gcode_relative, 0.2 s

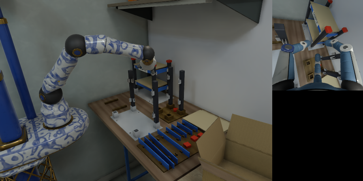R 623 -86 306, 50 68 -53, 81 -59 0, 48, tips 0 -32 147, 28 16 147, -27 16 147. Base. Camera -27 -1020 649, 47 79 -40, 84 -53 -7

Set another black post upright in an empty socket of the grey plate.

G91 G1 X25.2 Y-14.9 Z-0.3 A-0.6 B0.5 C-14.2 S47.7
